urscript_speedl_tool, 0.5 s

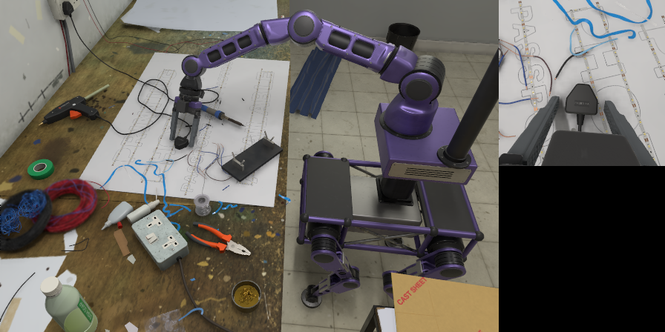R -226 840 936, -22 87 -45, -90 0 44, 65. Camera 860, 0 72 70, 100 0 0

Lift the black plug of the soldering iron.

speedl(in_tool([0.000, 0.000, 0.001, 0.00, 0.00, 0.00]), a=5)
rq_move(200)
